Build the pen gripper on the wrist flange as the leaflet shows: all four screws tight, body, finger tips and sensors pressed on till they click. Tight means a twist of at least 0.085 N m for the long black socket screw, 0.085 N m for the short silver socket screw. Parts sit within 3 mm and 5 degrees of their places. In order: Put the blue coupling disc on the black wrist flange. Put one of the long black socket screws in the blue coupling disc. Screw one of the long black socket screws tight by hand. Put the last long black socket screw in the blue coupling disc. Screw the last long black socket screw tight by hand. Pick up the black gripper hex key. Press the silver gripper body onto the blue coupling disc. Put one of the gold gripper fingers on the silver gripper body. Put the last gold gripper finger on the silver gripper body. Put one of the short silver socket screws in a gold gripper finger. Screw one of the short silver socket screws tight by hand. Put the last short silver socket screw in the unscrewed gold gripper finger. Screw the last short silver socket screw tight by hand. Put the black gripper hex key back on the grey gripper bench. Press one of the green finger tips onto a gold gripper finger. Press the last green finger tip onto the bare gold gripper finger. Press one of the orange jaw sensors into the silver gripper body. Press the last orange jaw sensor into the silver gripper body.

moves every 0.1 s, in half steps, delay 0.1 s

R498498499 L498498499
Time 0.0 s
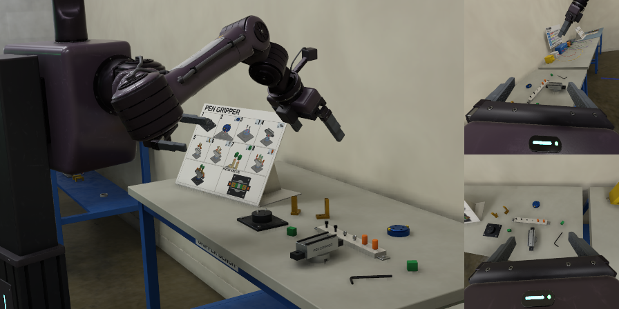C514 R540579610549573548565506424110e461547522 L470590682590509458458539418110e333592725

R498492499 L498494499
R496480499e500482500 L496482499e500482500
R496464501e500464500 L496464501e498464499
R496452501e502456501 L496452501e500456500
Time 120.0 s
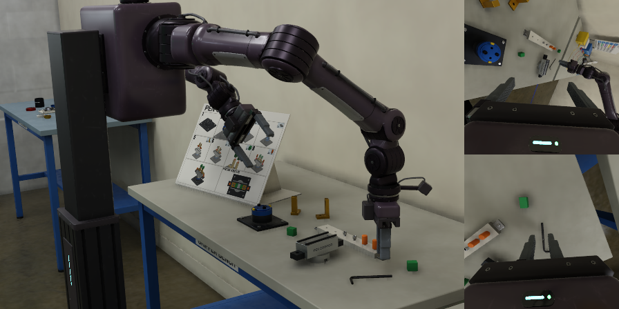C514 R573649610499600500499500400026e522533582 L511608705545562436548422459110e428548804

L498492484508504505500e539482494
L497494488506502505500e531486495
L497496492e521490496
L496496496502502500500
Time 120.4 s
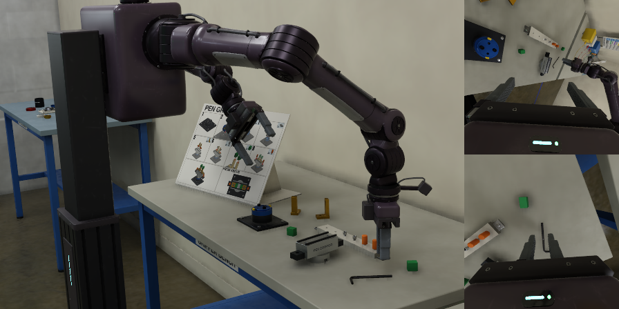C514 R573650610499600500499500400026e522533582 L512607701541566438551426455110e436545803

hold
L496498502500500500500
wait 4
L498500502
L496500504
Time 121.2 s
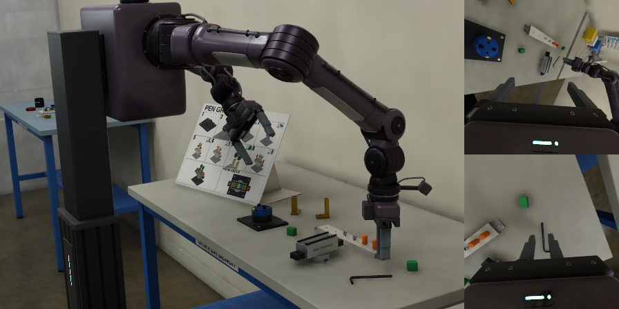C514 R573649610499600500499500400026e522533582 L511606701541567438550427454110e437544802

hold
hold
hold
R496508500500500498496
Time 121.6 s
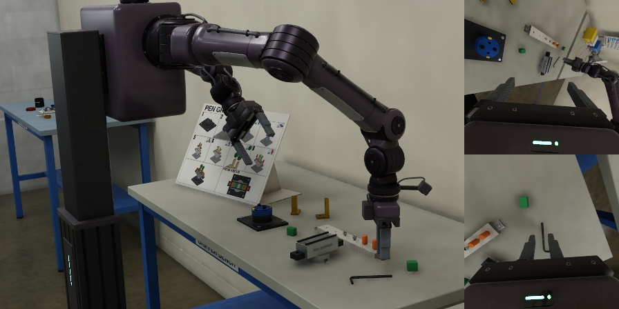C514 R573649610499600500499500400026e522533582 L511606701541567438550427454110e437544803

R494520497500502498500
R492536497
R494546499498502498500
R496540500
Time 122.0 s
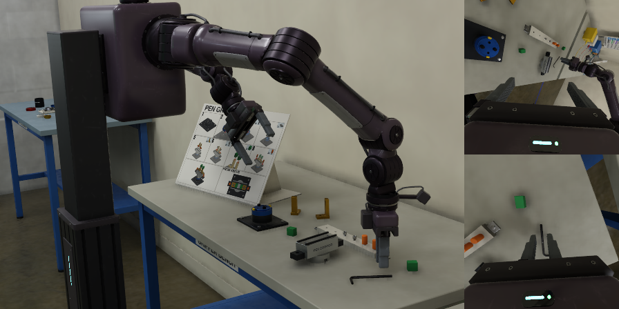C514 R573656609500600500498500400022e523535583 L511606701541567438550427454110e437544803

R498528502
R498514500
R496504500
hold
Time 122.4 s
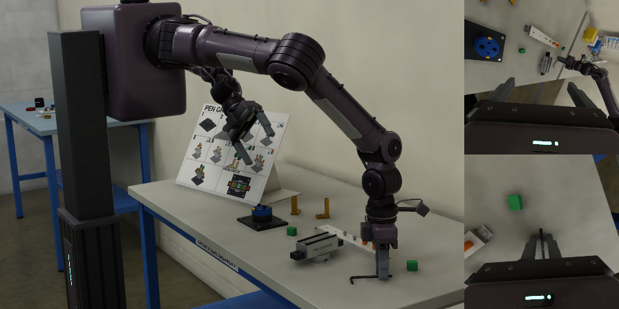C514 R573662609500600499497499400022e525538586 L511606701541567438550427454110e437544803

R498498502
R498498502500500500478
hold
hold
hold
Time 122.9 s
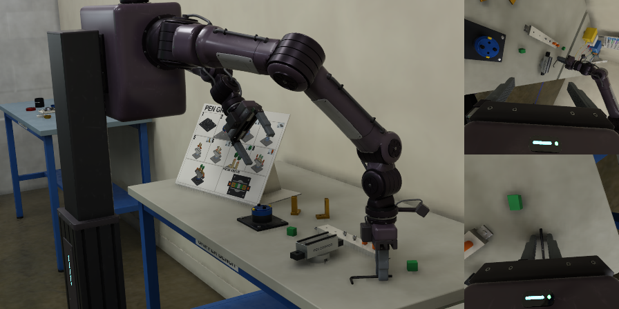C514 R573662609500600499497499400022e525538586 L511606701541567438550427454110e437544803

hold
hold
hold
R498492500
R498484502 L498500502500500500460
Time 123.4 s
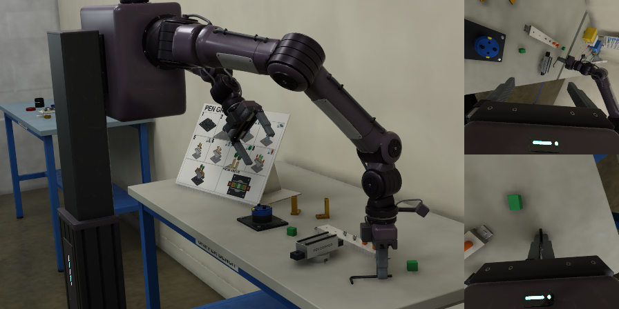C514 R573662609500600499497499400005e525538586 L511606701541567438550427454110e437544803

R493466507504504502500 L498498500500500500460
R486448517505508507500 L496498500500500500460
R474442534507516511500
R463446550511522513500
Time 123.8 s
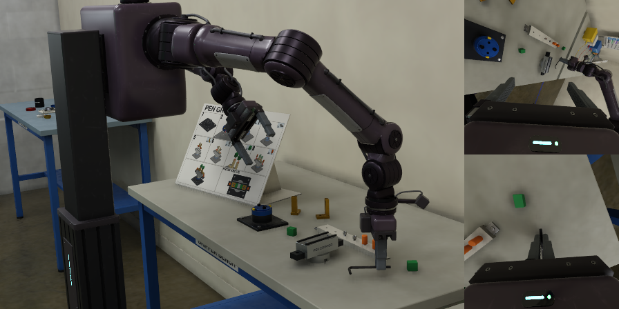C514 R572655611498600502494502400005e523535583 L511606701540567438551427454110e437544803

R459452562512522515500 L498500502500500500460
R457456566510522517500 L498500502500500500460
R455460568510524519500 L498498502500500500460
R453462569510524519500 L498498502500500500470
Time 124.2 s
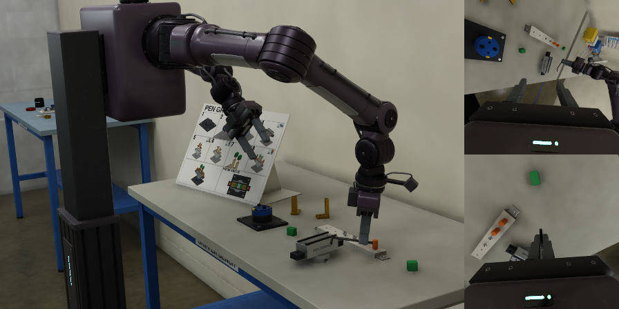C514 R563644623488599511477508403005e521533581 L511606701540567438551427454054e437544802

R450462571510522519500
R450462571508522519500
R450464573508522519500
R450466575508520521500
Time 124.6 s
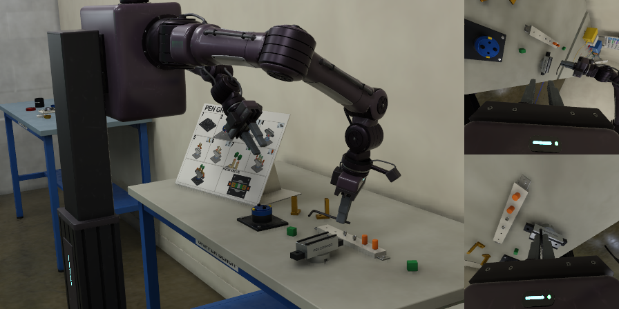C514 R553636639477595521458510410005e521533581 L511606701540567438551427454024e437544803

R450466575506520521500
R450466573506520521500
R450468571506520521500
R452470571506520523500e518496520
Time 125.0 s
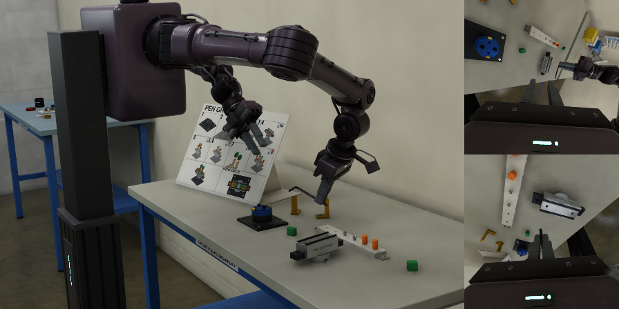C514 R543629655467590529443506418005e523534583 L511606701540567438551427454024e437544802

R450472571506520523500e520500520
R452472571504520523500
R451478569503518524500
R453484566504518523500
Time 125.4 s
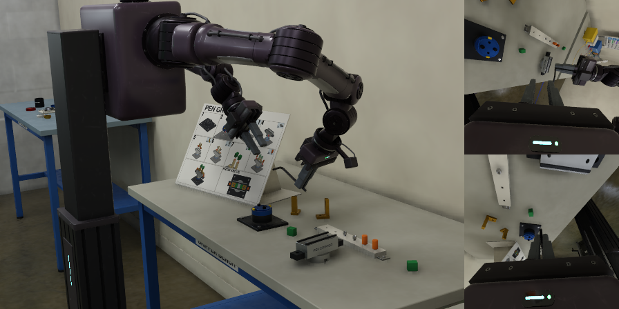C514 R532623671457582538431498428005e525534586 L511606701540567438551427454024e437543802

R458494556502514518500
R463502542503510514500
R473510527501506508500
R482514516502504504500
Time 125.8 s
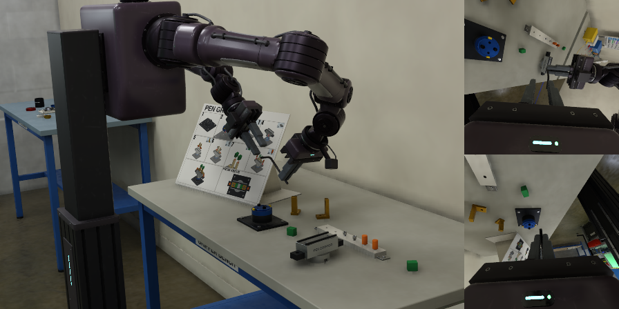C514 R523622683450574544425488435005e528537590 L511606701540567438551427454024e437543802

R491508507
R496504502500500500500
hold
hold
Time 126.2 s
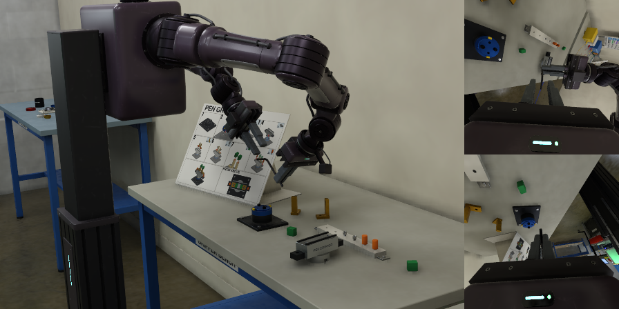C514 R521624686449573546424487437005e529539591 L511606701540567438551427454024e437543802

hold
L500504496
L503508490
L508516481
L513524473498500500500
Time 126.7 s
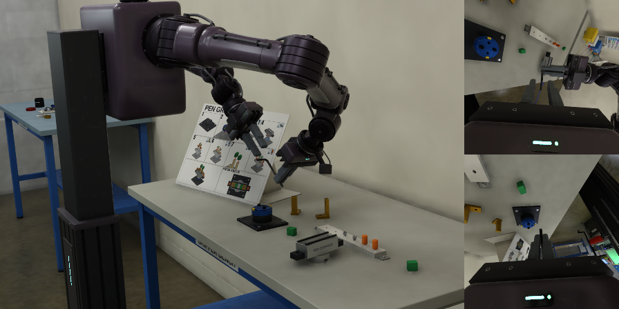C514 R521624686449573545424487437005e529539591 L512607701540567438551427454024e439544802

L517528470
L517528472
L513526473
L510522477
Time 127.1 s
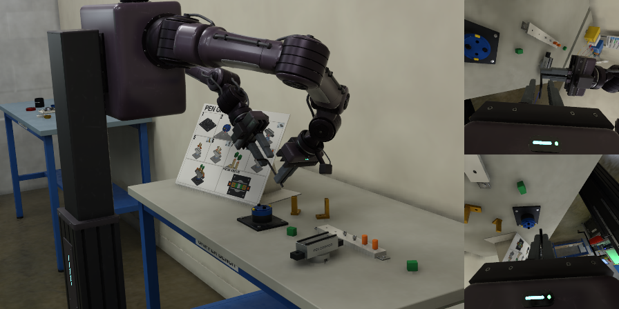C514 R521624686449573545424487437005e529539591 L516614694540567437551427455024e445549798

L508518485
L503512490
L500504496
hold
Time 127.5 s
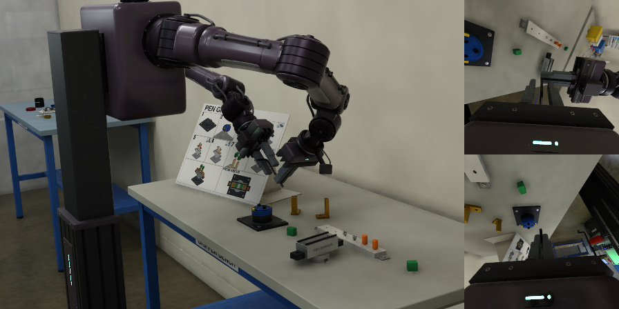C514 R521624685449573545424487437005e529539591 L518618690540567437551427455024e449552795

hold
L498498500500500500476
hold
hold
hold
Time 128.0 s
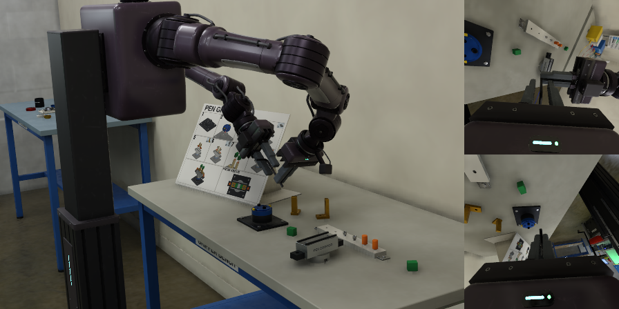C514 R521624685449573545424487437005e529539591 L518618690540567437551427455024e449553794

L496500502
hold
hold
hold
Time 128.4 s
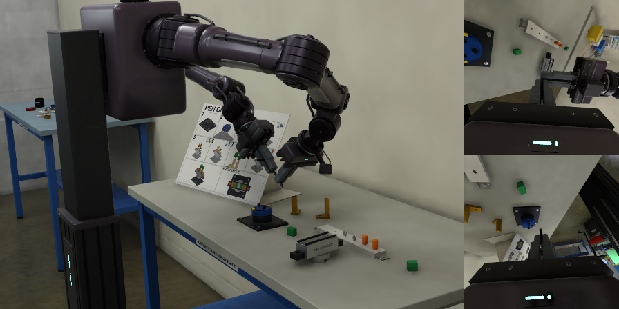C514 R521624685449573545424486436005e529539591 L518618690540567437551427455004e449553794

R498498502500500500521
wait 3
R496498500
hold
R498496500
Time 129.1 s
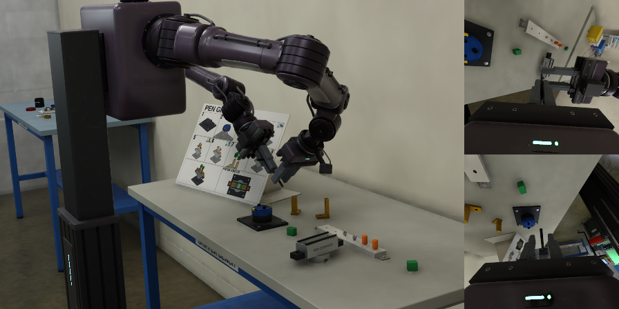C514 R521624686449573545424487436026e529539591 L518618690540567437551427455004e449553794

R500494498
R507484491 L498498502
R516472484
R526472485506500503500
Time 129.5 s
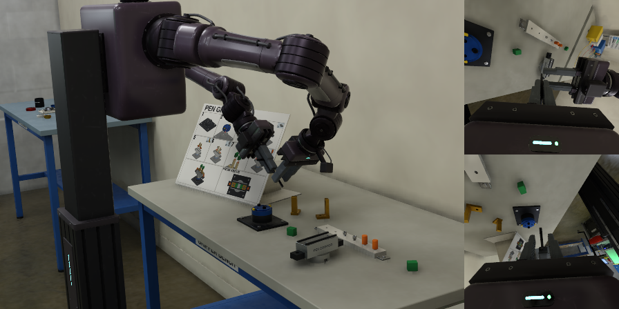C514 R522623685449573545424486436026e528538591 L518618690540567437551427455004e449553794

R537482492513502509500
R538496498515504514500 L498500504
R534504505513502511500 L497502508502498502500
R525504507511502507500 L494504516507494511500
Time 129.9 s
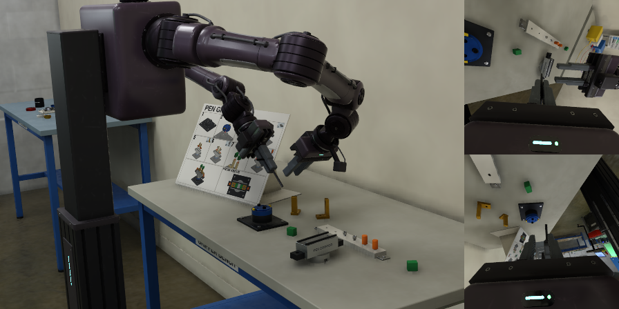C514 R530619682446566552424487437026e528538590 L518618690540567437551427455004e449553794

R516502504508502505500 L491506527516490522500
R508500501 L486508535523484531500
L486508543528478537500e552458479
R500498500500500500500e505494507 L485508547534474540500
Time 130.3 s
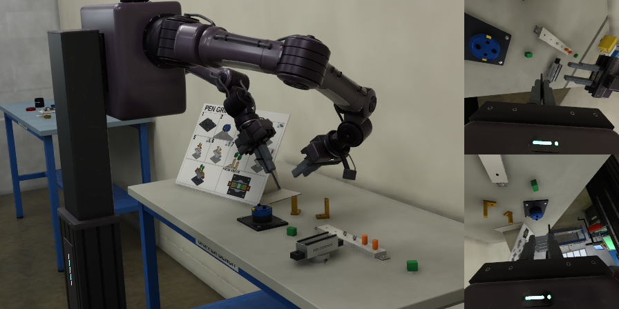C514 R535620683443561556424487437026e529539592 L517620695535576445562437453004e453549793

L485510549538472540500
L485514547538470538500
L484522541537470534500
R496498502 L485530531535474528500e564472428
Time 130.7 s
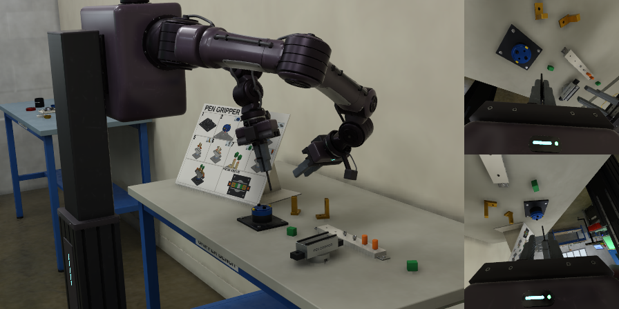C514 R535619683443561556424487437026e529538592 L515622705518594472585471456004e467541785

L488536521530478523500e558468428
L493534511521484514500e540476444
L495528506510494505500e522494466
L498518504e507502487
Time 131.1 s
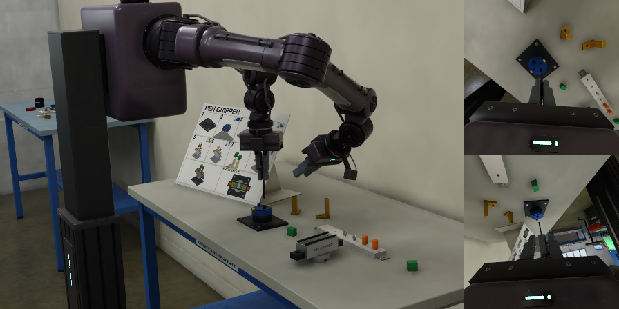C514 R535620683443561556424487437026e529538592 L512630710501600499596499470004e478535771

L496510502500500500500e503502494
Le502498496
hold
hold
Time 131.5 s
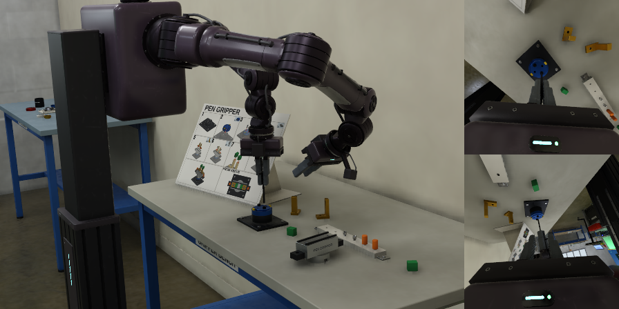C514 R535620683443561556424487437026e530538592 L512633711500600500596500471004e479535769

hold
hold
hold
hold
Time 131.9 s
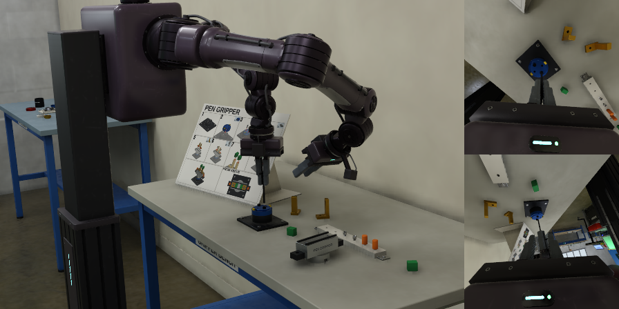C514 R535619683443561556424487437026e529538592 L512633711500600500596500471004e479535769

R496498502
hold
R496498502
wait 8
L498502502
L498504500498500500500
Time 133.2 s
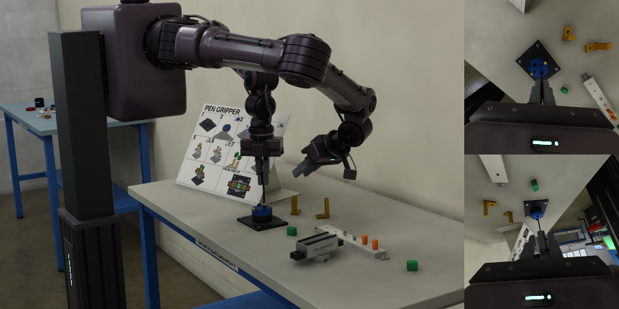C514 R535619683443561556424487437026e529538592 L512633711500600500596500471004e479535769

L496504500
L496504500
hold
L498502500
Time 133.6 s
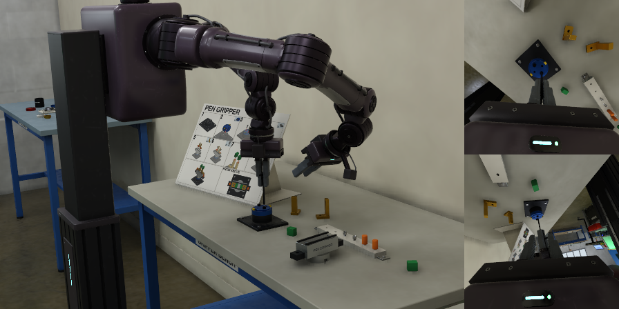C514 R535619683443561556424487437026e529538592 L512634711500600500596500471004e479536770

L498504502
L496504502
L498502502500506500500
L498502502500514500500
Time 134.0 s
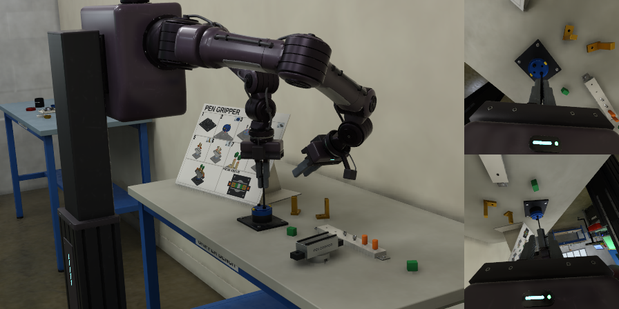C514 R535619683443561556424487437026e529538592 L512635710500600500596500471004e479536770

L498502500500518500500
L496502500500518500500
L496504502500518500500
L496504502500518500500
